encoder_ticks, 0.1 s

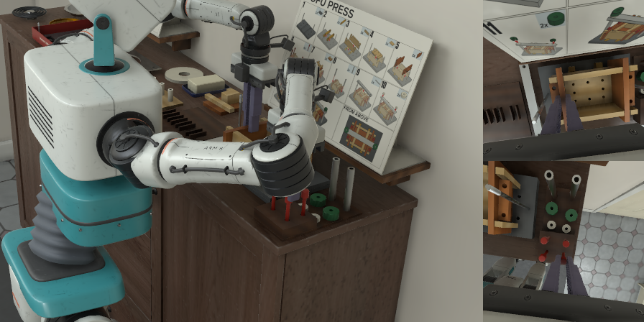R joints 125 63 -105 120 -68 96 -129, 363 -268 97, 0 0 -100, 9 -100 0, 14. L joints 110 20 -93 90 -71 93 -104, 447 48 95, -1 -1 -100, 10 -100 1, 11. Torso joints 355. Base. Camera -438 -1458 913, 44 77 -46, 88 -48 5
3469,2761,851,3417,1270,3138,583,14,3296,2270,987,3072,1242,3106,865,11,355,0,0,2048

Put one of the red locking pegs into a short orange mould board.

3468,2761,850,3418,1269,3137,584,0,3296,2270,987,3072,1242,3106,864,25,355,0,0,2048
